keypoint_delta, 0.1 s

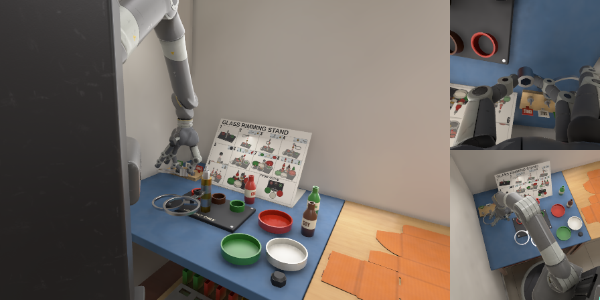R -145 406 1071, 0 100 0, -92 0 40, 24, tips 0 -23 175, 30 111 168, 0 24 177, -30 108 170. Base. Camera 499, 1 29 96, 100 -5 0

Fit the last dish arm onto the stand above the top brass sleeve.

R501464499481501500516501502t500525489i500493505m500459479r500494503 B500500500
